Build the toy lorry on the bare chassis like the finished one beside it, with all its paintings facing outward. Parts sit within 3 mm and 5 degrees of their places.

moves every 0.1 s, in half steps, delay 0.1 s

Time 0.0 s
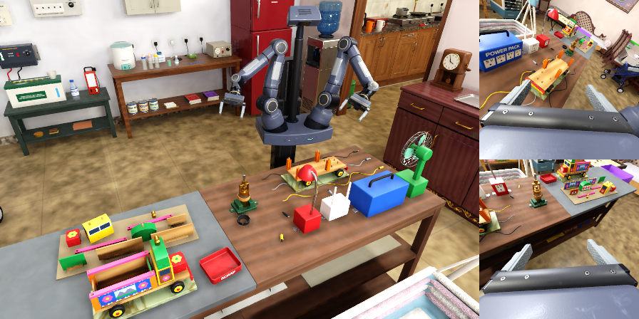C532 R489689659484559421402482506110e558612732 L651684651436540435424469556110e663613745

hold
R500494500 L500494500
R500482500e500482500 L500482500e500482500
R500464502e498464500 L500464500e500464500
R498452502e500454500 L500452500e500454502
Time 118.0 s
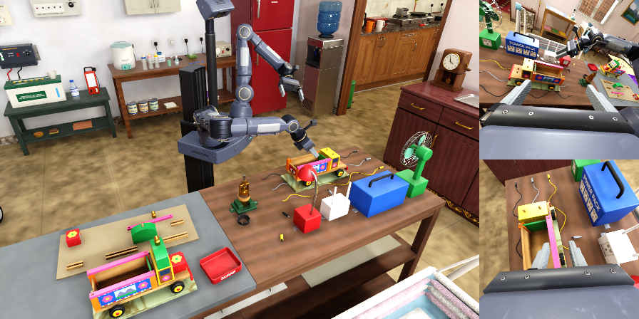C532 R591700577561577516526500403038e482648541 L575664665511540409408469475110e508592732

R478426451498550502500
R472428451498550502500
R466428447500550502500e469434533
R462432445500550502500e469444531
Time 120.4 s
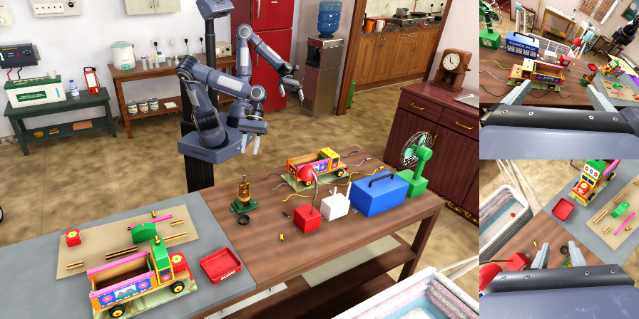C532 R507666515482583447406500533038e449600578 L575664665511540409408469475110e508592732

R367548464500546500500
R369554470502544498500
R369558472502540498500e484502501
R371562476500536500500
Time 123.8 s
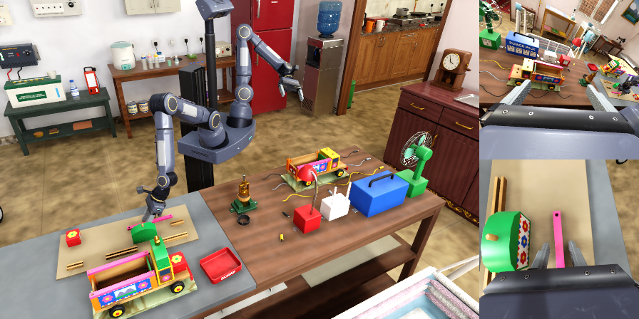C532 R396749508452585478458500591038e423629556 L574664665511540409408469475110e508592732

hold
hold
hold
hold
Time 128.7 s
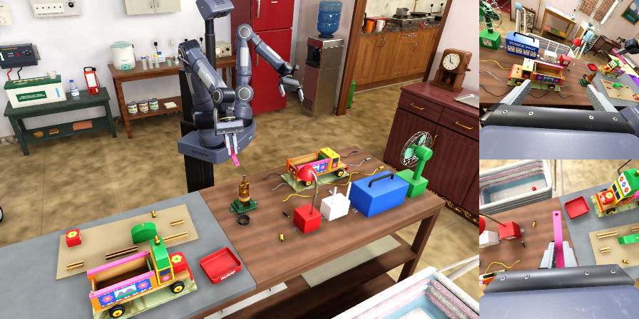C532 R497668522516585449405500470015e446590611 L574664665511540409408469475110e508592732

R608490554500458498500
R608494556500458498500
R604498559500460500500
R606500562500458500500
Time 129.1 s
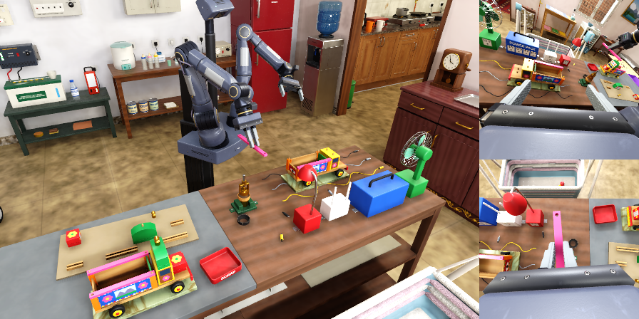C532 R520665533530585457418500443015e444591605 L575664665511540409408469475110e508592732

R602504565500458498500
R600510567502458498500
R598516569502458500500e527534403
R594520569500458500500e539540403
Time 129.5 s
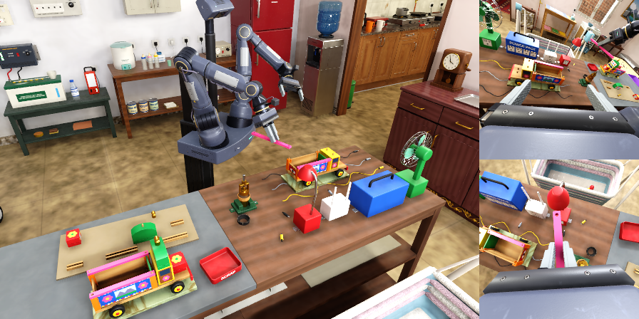C532 R544667548542585470442500419015e448597584 L575664665512540409408469475110e508592732

R592524571500460498500e551542412
R589528573500460498500
R583534575500460498500
R581540579500458500500
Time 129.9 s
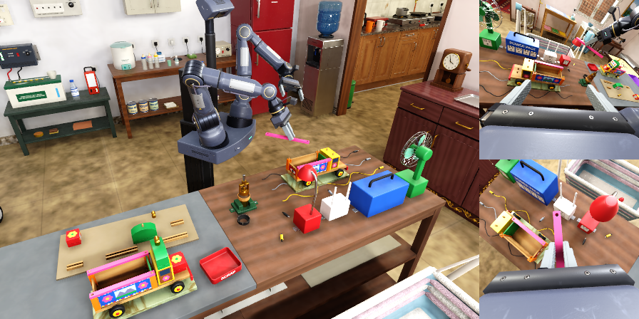C532 R562672561549585481465500406015e457604570 L575664665512540409408469475110e508592732

R575544580500458500500
R569550580500458498500
R561558578502460498500
R555566580502458500500
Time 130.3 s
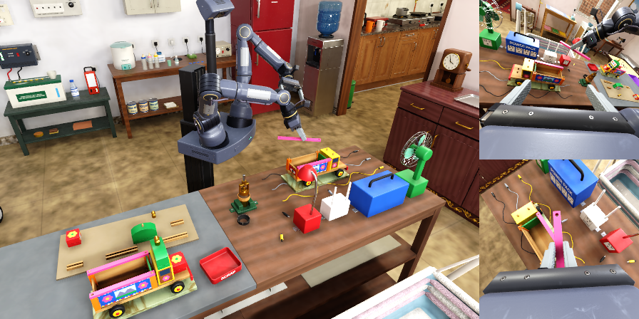C532 R580683580552585499499500400015e478617559 L575664665512540409408469475110e508592732

R545570579500460500500
R535576579500460498500
R522576573500462498500
R512570560500468500500
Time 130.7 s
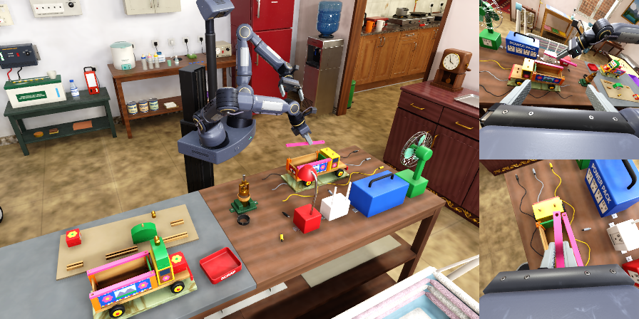C532 R589697594551585513524500403015e490626556 L575664665512540409408469475110e508592732

R506560550500478500500
R501552538502488500500
R499536526
R497522516
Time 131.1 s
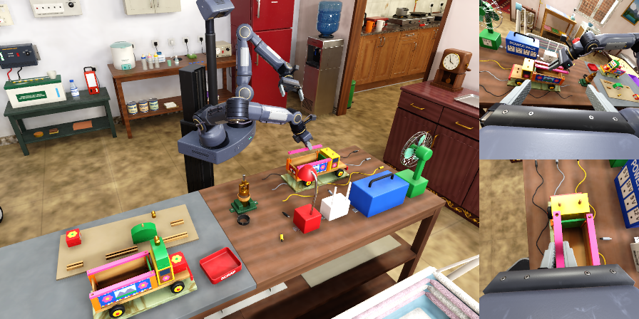C532 R591710605548585522541501409015e499635555 L575664665511540409408469475110e508592732

R496510508
hold
hold
R498498500
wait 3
R496498498
hold
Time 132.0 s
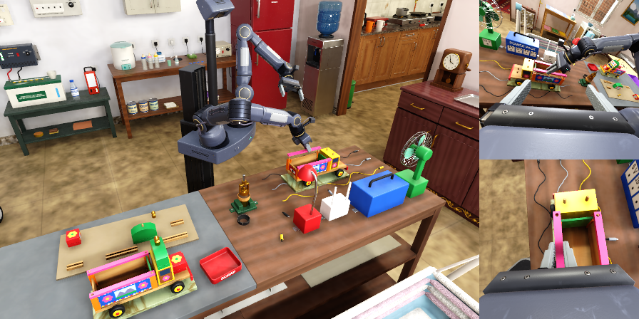C532 R591714607548585522541501409015e501635555 L575664665511540409408469475110e508592732

R498498500
hold
hold
R498500500498500498500
R498506502
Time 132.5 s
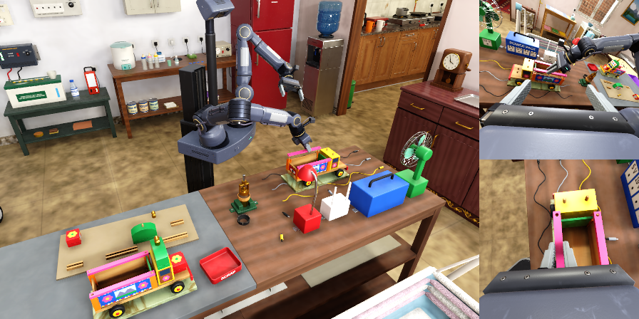C532 R591714607548585522541501409015e501635555 L575664665511540409408469475110e508592732

R498510504
R498510502
R498510500
R498510500
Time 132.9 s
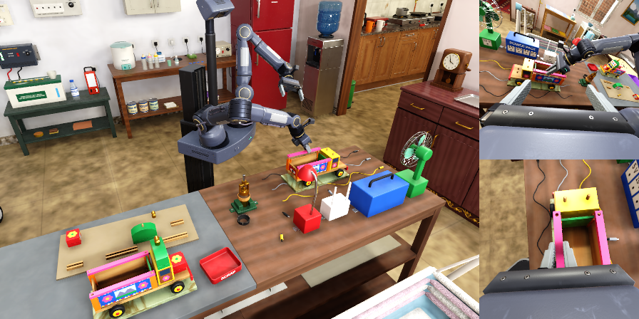C532 R591715608548585521541500409015e501635556 L575664665511540409408469475110e508592732

R498510502
R498512500
R498514500
R498508500
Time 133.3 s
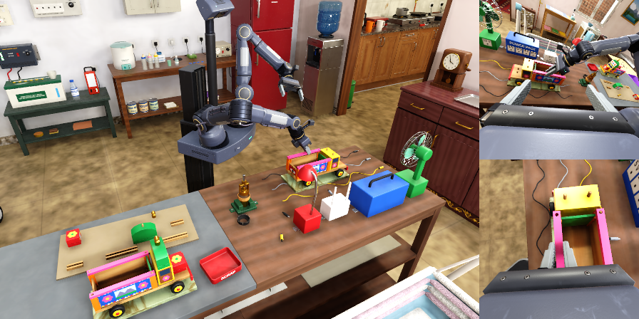C532 R591718607548585521541500409015e502637556 L575664665511540409408469475110e508592732

R498504500
hold
hold
R498502500500500500510
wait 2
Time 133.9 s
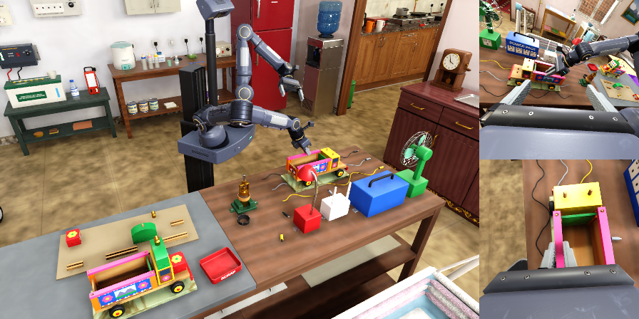C532 R591719607548585522541500409015e502637556 L575664665511540409408469475110e508592732

hold
hold
R498496502
R498494500
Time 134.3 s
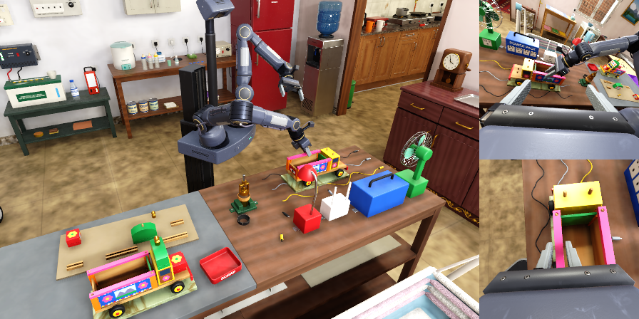C532 R591719607548585521541500409025e503637556 L575664665511540409408469475110e508592732

R496490500
R494482498
R490472496
R488466496
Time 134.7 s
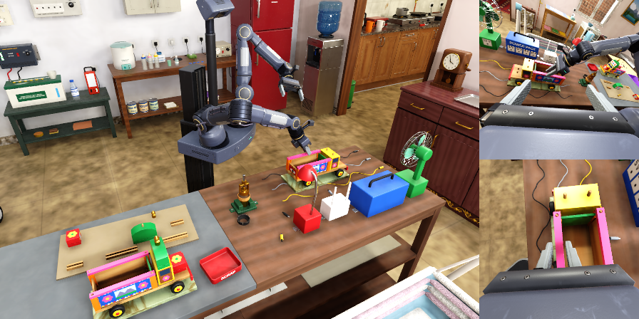C532 R590716607548585521541500409025e501635555 L575664665511540409408469475110e508592732

R488466496
R492476498
R494488498
hold
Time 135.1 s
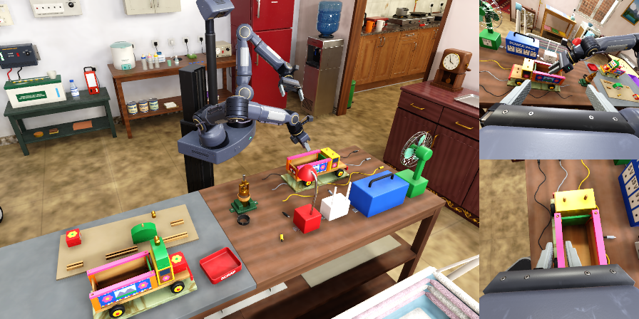C532 R588711607548585521541500409025e498633555 L575664665511540409408469475110e508592732

R498498500
hold
R498490492500500498540
R495470466500504500540
R488452440500514502540
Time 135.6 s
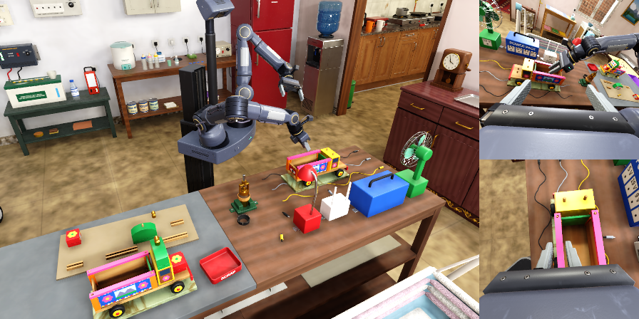C532 R588710606549585521541500409025e497633555 L575664665511540409408469475110e508592732

R482446427498532502540e450464500
R473452423498548502540e450448514
R465454419500556504540e449438524
R455454411500560504540e445438530
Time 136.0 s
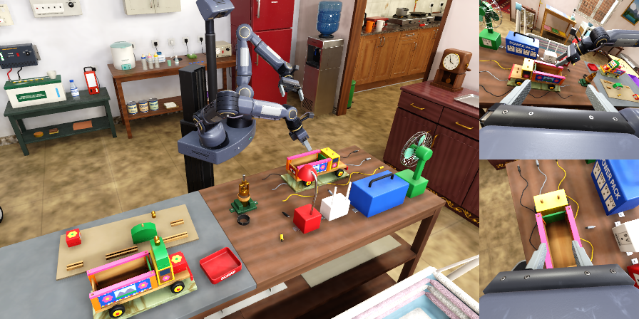C532 R585700592551586510521500402057e487625555 L575664665511540409408469475110e508593732

R447460408500562506538
R439464410500562506500
R435470414500562506500
R429472414500562504500
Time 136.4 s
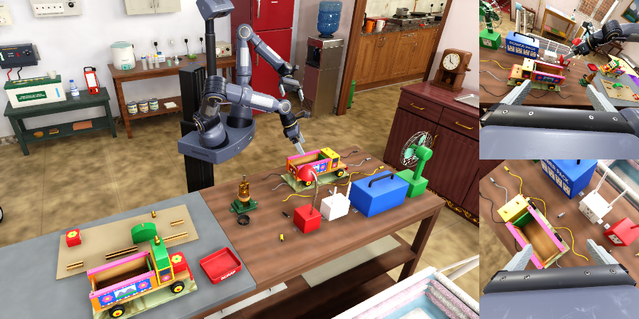C532 R574692573547587489477500403110e475613561 L575664665511540409408469475110e508593732

R425476416502562504500
R423480419502562504500
R419484419502562506500
R417486423504562504500
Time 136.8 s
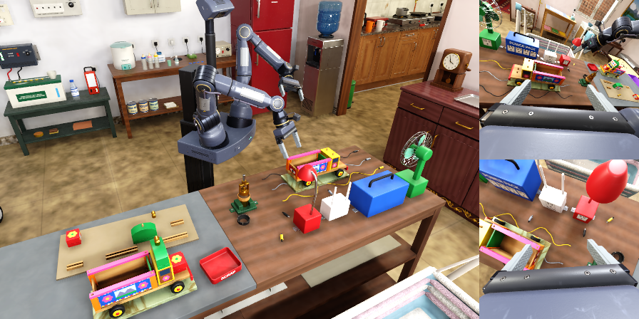C532 R559687555536589471437500423110e466606568 L575664665511540409408469475110e508592732

R415488427504562504500
R414490429504562504500
R412492429504562502500
R412496433504560502500
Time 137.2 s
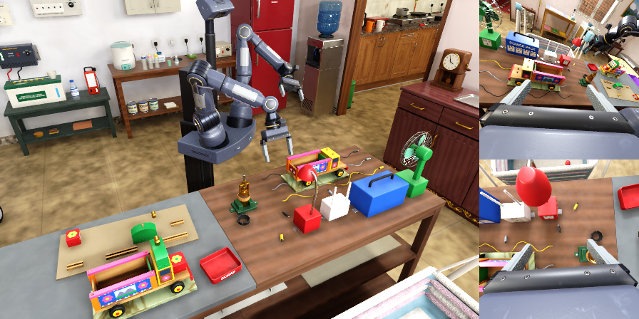C532 R542685539517591462409500459110e460602573 L575664665511540409408469475110e508592732

R410498435504560502500
R410500439504560500500
R408500439504562500500
R406502441504562500500
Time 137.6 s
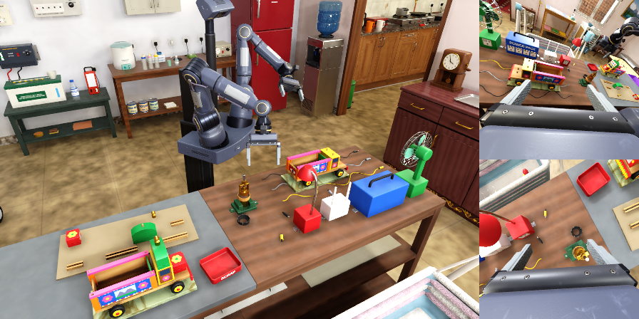C532 R524685525500592462400501501110e456601575 L575664665511540409408469475110e508592732

R406506443504562500500e490508488
R408508447504560498500
R406508447504562498500
R404510447504562498500
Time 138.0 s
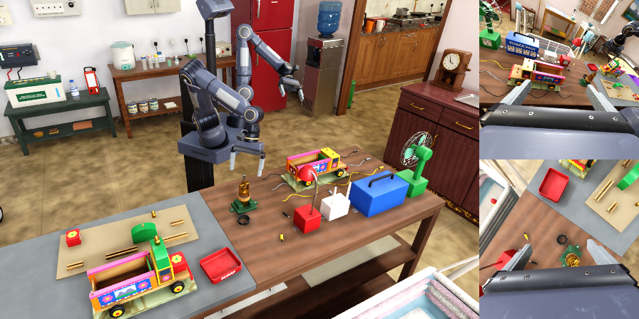C532 R504686513485594468411501545110e454602573 L575664665511540409408469475110e508593732

R408512451504560498500
R406514453504562496500
R406516457504562496500
R404518457502560496500
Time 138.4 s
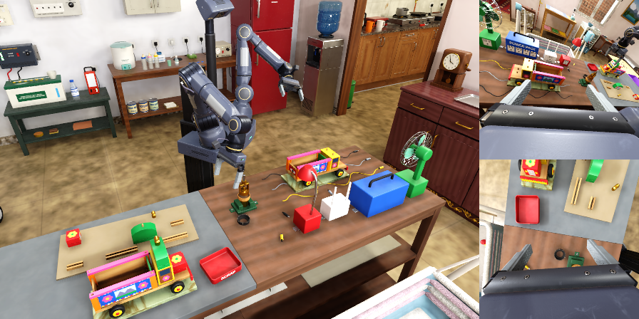C532 R485689502475595481440500580110e453605570 L575664665511540409408469475110e508593732

R407520461502560496500
R409520463500560496500
R409524463500560496500
R407526465500562496500
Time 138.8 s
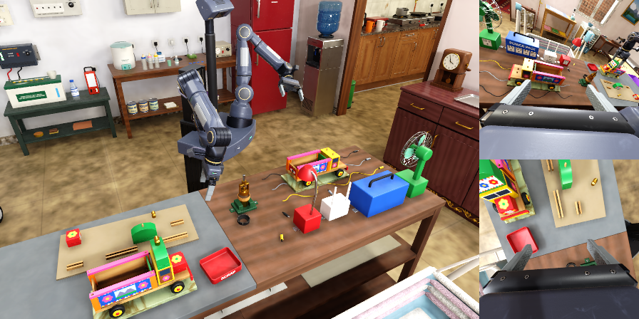C532 R465693493473596495480500598110e451610564 L574664665511540409408469475110e508593732

R405530469500562496500
R407532473498560496500
R409534477498560496500e459550465
R409536479498560494500e441558468
